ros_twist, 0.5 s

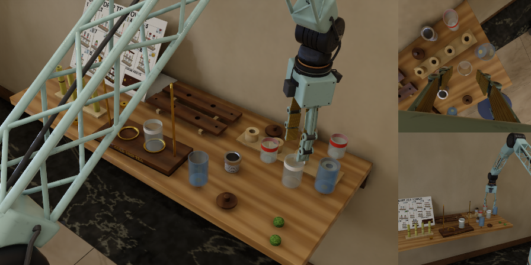R 815 -269 153, -1 2 -100, -84 -55 0, 79. Base. Camera -164 -387 957, 72 30 -63, 39 -92 0

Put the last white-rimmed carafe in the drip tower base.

twist: {linear: {x: -0.001, y: -0.002, z: -0.025}, angular: {x: 0.00, y: 0.00, z: -0.02}}
gripper: {position: 0.079}
cmd_vel: {linear: {x: 0.000, y: 0.000}, angular: {z: 0.000}}
